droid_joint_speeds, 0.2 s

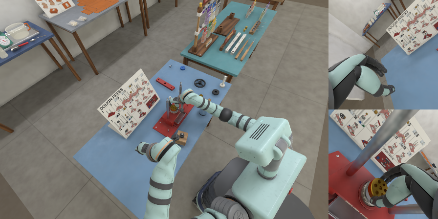R joints 83 18 -18 74 61 -112 60, 708 -57 126, 0 -1 -100, 98 20 -1, 43, tips 13 12 104, 18 68 105, 3 67 105. L joints 145 93 -81 109 137 -128 110, 498 310 382, 0 0 -100, -93 -37 0, 33, tips 12 -17 104, 17 -62 105, 4 -62 105. Torso joints 104. Base. Camera 283 378 1019, 43 -35 -83, -69 -73 -5

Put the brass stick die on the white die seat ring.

[-0.04, 0.00, -0.02, -0.01, -0.05, 0.07, -0.04, 0.65, 0.000, 0.000, 0.000, 0.000, 0.000, 0.000, 0.000, 0.000, 0.000, 0.00, 0.00, 0.00, 0.00, 0.00, 0.01, -0.01, 0.59, 0.000, 0.000, 0.000, 0.000, 0.000, 0.000, 0.000, 0.000, 0.000, 0.000, 0.000, 0.000, 0.00]
